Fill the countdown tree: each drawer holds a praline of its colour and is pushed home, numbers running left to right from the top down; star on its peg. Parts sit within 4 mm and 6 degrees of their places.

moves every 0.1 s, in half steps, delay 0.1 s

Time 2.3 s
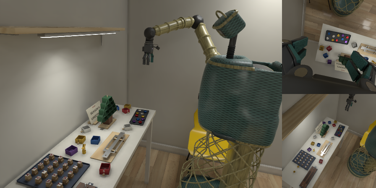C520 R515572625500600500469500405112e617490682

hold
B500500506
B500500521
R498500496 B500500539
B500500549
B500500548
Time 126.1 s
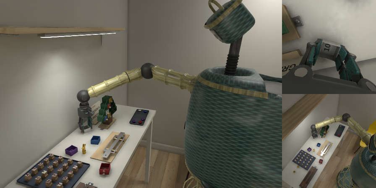C520 R407673543500600500424500435049e513578582

hold
R500478500
R500454500
R502424504500498500500e511466509
R504408508500494500500e519458512
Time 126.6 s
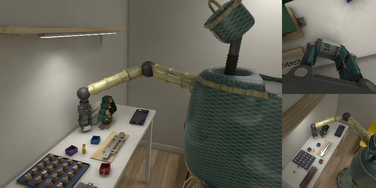C520 R407661544500600500425500434049e515573583

R504398521500492500500e522454514
R508400532500488500500e525456517
R511404544500482500500e530458520
R514412557501476498500e534462521
R518424572501472498500e536474525
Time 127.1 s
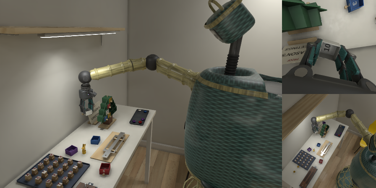C520 R409637554499600500435500424049e523561588

R521436581501470498500e539480528
R523448591500466500500e541490532
R526458594500462500500e541494532
R532472596500458500500e541498532
R538478595501454498500e546502533
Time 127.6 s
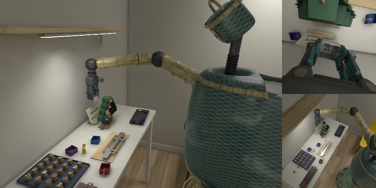C520 R416624578499600500465500406049e535558597

R549492593501450498500e555508537
R557504587500448500500e562512540
R566520578500446500500e568518542
R572532571501444498500e569522541
R576544559501444498500e575526540
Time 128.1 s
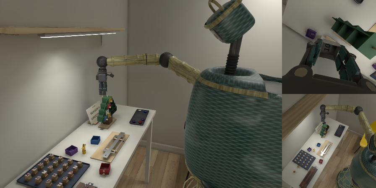C520 R433627601500600500515500401049e552562608

R576550549500448500500e578524537
R579558541500450500500e577528534
R579560538501450498500e575532530
R576564536501450498500e573532526
R573568533500452500500e569530522
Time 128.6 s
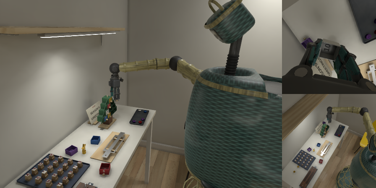C520 R454643613500600500560500420049e573570617

R570572531498456499500e567530518
R562576528500460500500e552532515
R538578516500476500500e530526508
R515574504500490500500e503526502
R503560500e490522500
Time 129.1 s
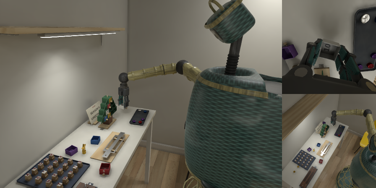C520 R467666619500600499580500440049e583578620

R498544499e493516500
R501530498
R501520498
R500514497
R500510497
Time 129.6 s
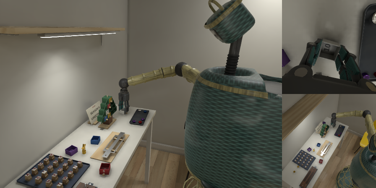C520 R467673619500600500580500440049e582581620

R498504496
R498502499500500500511
R498502499
hold
R501498498
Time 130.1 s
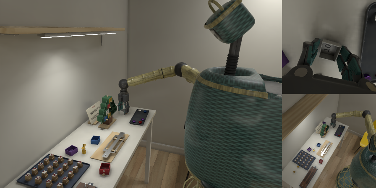C520 R467674619500600500580500440060e582581620

hold
hold
hold
R503476500500504500500
R507452500500510500500
R518442503498526503500
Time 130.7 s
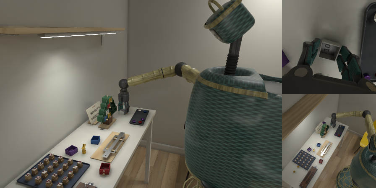C520 R468669619500600500578500437060e583579620

R528444506495544506474e550492508
R535460510494554508500e557500508
R537476511494558508500e562504508
R537486511494560508500
R537492511495560509500
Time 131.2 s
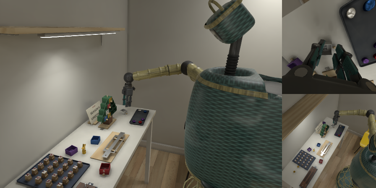C520 R476660621493600497544501410034e599578622

R535494510497558510500
R537496511498556509500
R539498512498558509500
R537496511500560510500e554512499
R537496508503558510500
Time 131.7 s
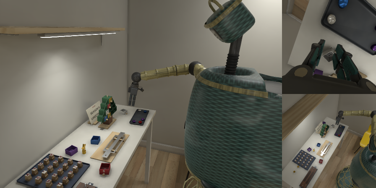C520 R486659625483598502489500401034e615579622

R535498510503558510500
R537502511503558510500
R537506511504558508500
R537512511505558506500
R533518510505554506500
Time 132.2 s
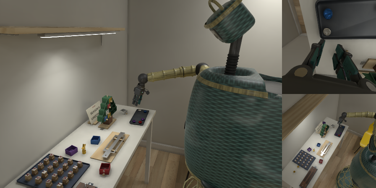C520 R497660628480596518435500424034e626581621

R527528508505542506500
R519532505505528504500
R510530503502516501500
R503524500
R501514498
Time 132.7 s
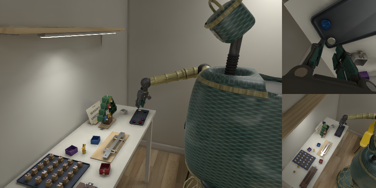C520 R501667630482595525418499442034e628583621

R501508498501500498500
hold
R498500499
hold
hold
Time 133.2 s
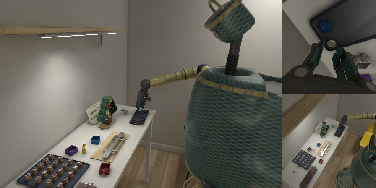C520 R502669630482595525418500442034e627583621

R496508499
R493516500
R493516502e495510504
R496512502
R499510502
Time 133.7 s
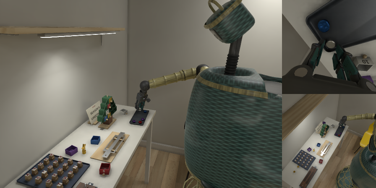C520 R500672630483595525418500442034e625584621

R498506499
hold
hold
R500498500500500500489
hold
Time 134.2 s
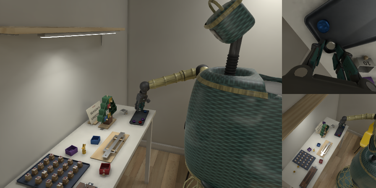C520 R500673631482595525418500442032e625584621

hold
R500500497
hold
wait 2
R500476497
R495452496
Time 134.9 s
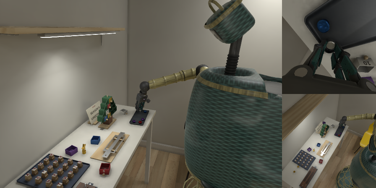C520 R500672631483595525418500442025e625584621

R479428491502494501500
R458418485500488500500
R431432475500482500500
R410458469500478500500
R401480464500474500500
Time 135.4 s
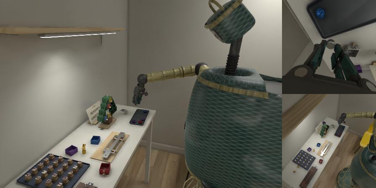C520 R486655626479595523427500432025e616579622

R407496466500474500500e420494502
R426504471500480500500
R446506479500486500500
R465508486502490501500
R477510490502494501500
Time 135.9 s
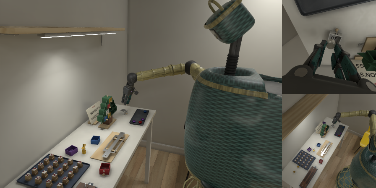C520 R468655619476595519439500421025e599577622

R491510495
R497506498499498502500
hold
R500500497
R501500498
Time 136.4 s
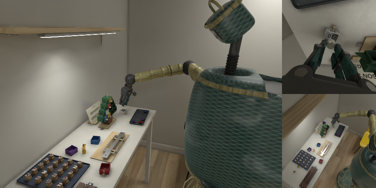C520 R466657619475595518440500420025e597577622

hold
hold
hold
R496514502
R491530505
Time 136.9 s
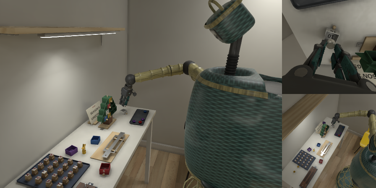C520 R466658619475595518440500420025e597578622

R491536505
R493532502
R500524500
R501516498
R500510497
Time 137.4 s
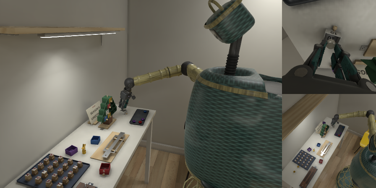C520 R465666620475595518440500420025e594579621

R498508499
Re500506500
R501500498500500500503
hold
R500496497500500500532
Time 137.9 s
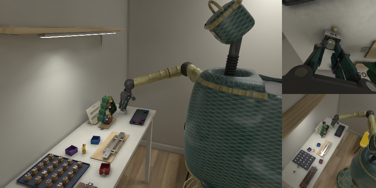C520 R465668620475595518440499420028e594580621

hold
hold
R500500500
hold
hold
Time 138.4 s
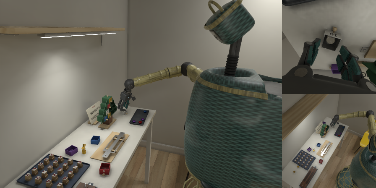C520 R465668620475595518440499420057e594580621

hold
R515510487
R532522474
R540526471
R536522472
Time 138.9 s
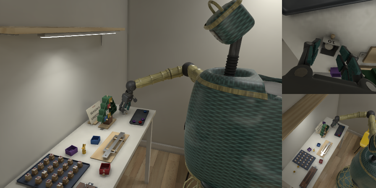C520 R472672615475595518440500420057e598581622

R528518476
R519512485e512512501
R511508489
R506506495
hold
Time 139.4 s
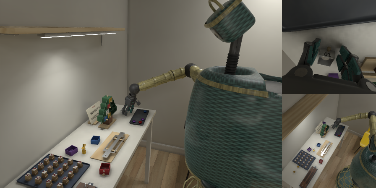C520 R476675612475595518440500420057e602583622

R501498498
R501498498500500500485
hold
hold
hold
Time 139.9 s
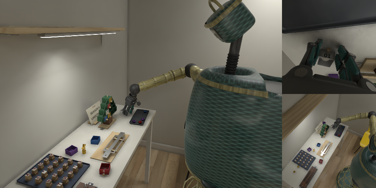C520 R476675612475595518440499420047e602583622

hold
hold
R500480497
R501458496
R503432490
R507418480501496498500
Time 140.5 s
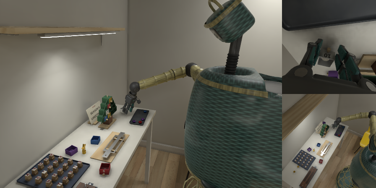C520 R476667611475595518440499420046e604580622

R515424458501492498500
R523444434500486500500e521492499
R525470416500482500500e520502500
R524494407500478500500e506504499
R511506400500476500500e486500499
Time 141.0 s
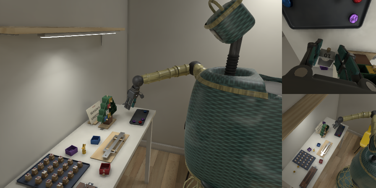C520 R482654593472595515452500412046e609578622

R498508400498478499500e470498500
R484506407498478499500e453494499
R473504421498480499500e444492497
R467504447500486500500e451496498
R468502470500492500500
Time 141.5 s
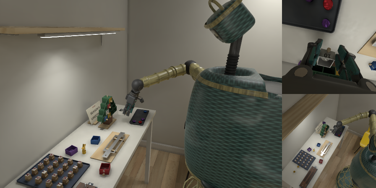C520 R477656572471595510469501405046e597577622

R473500489
R480500500
R486498502499498502500
R490498500
hold
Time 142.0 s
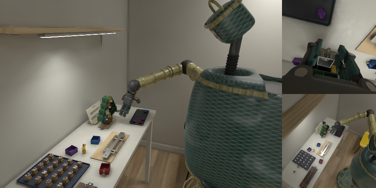C520 R472656571470595509471500404046e592576621

hold
hold
R505498516
R509498535
R510500546
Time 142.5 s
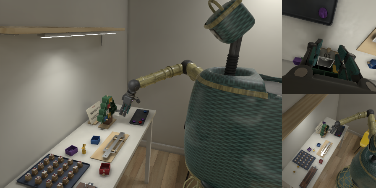C520 R472656574470595509471500404046e595576621

R507500546502502501500
R496500535
R483498522e499506502
R479498511
R481500505
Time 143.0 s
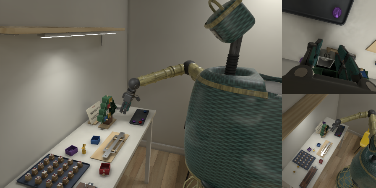C520 R471656583470595509470500405046e597577622

R486500505
R490498503
hold
hold
hold
R489500501
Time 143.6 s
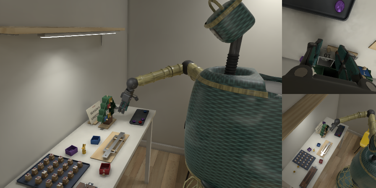C520 R468656584470595510470500405046e595577621

R476500504
R470500507
R472500506
R481500505
R488500503
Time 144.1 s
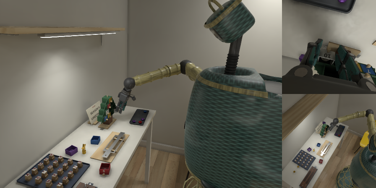C520 R462657586470595509470500405046e589576621

hold
R498498499500500500510
R500498497500500500509
hold
hold
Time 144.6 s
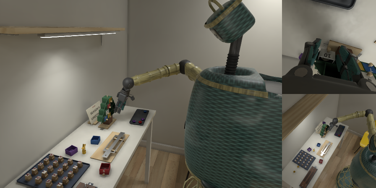C520 R461657586470595509470500405056e588576621

R501502498
R515508494
R530516490
R533518490e523512503
R526516490e520512503
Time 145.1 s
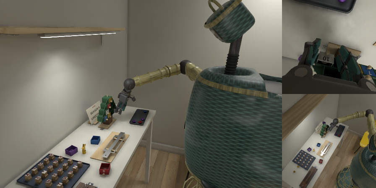C520 R465659585470595509470500405056e592577621

R512508494500500497500e510508503
hold
R501500498
R501500498500500500460
R500498500500500500460
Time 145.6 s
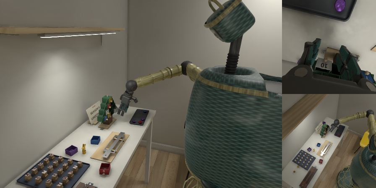C520 R468661584471595509470500405056e593578621

R498500499500500500460
R500500497500500500463
hold
hold
hold
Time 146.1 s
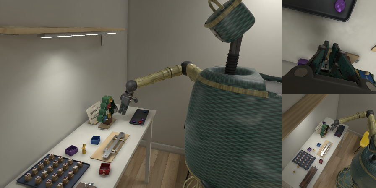C520 R468661584471595509470500405004e593578621

hold
R497498500
R489498501
R482500504
R479500504
R482498507
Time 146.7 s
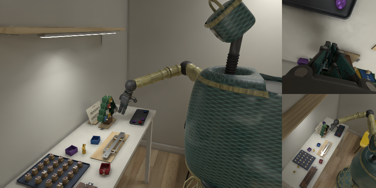C520 R464661585471595509470500405004e590578621

R488498503
R492498501
hold
hold
R516498495
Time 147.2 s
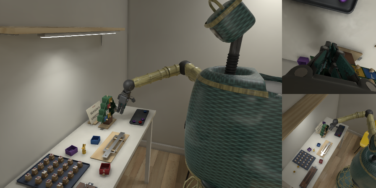C520 R463661585471595509470500405002e589578621

R537496498500498497540
R544492531497494490540
R534490567495490481540e530500503
R513490591494488475537e503496500
R490490598494488475500e472494496
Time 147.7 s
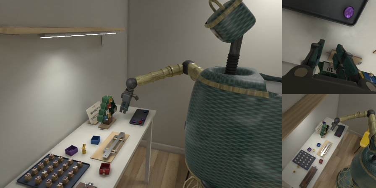C520 R471659595480598505475500403050e595577621

R467488596494488478500e445492493
R450492588497490480500e423494489
R430496575499492484500e405496482
R415500558500494487500e393500475
R403500541e385502469
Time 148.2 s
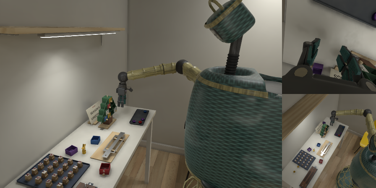C520 R459658618498600499485499401060e574576618

R396502526e388502465
R401506517503500500500e394510461
R407510512e401516459
R427514509e428516465
R446516504e445518473
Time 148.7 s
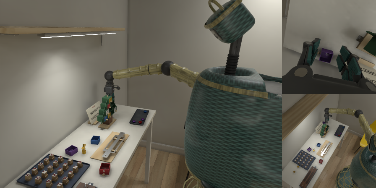C520 R432660626501600499486499401060e548579608

R468514503e466512482
R482514501
R493512500
R497508498
hold
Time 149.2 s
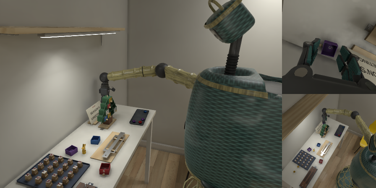C520 R427664626500600500486500401060e542581605

R501500498
R503500500
hold
R498500499
R498514493
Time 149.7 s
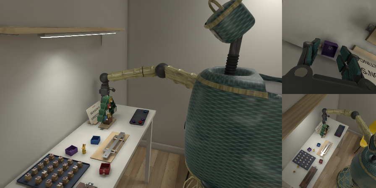C520 R427664626500600500486500401060e542581605

R496528489
R496532492
R498528496
R501522498
R501516498
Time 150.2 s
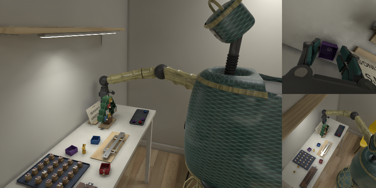C520 R426671625500600500486500401060e541584604

R500510500
R500506500
R501502498
R500500497500500500485
hold
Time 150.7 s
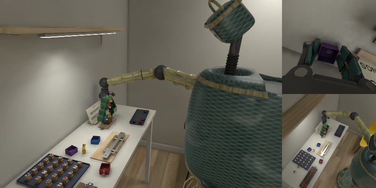C520 R427674625500600500486500401060e540585604

hold
hold
hold
hold
hold
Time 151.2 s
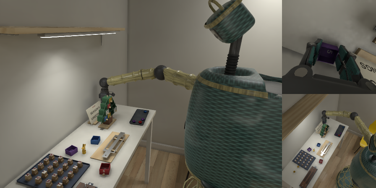C520 R426674625500600500486500401049e540585604

hold
R503476500e511496506
R507450498502504501500e514482511
R522426491500514500500e532460517
R541416483500524500500e550452526
R564420479500534500500e576454536
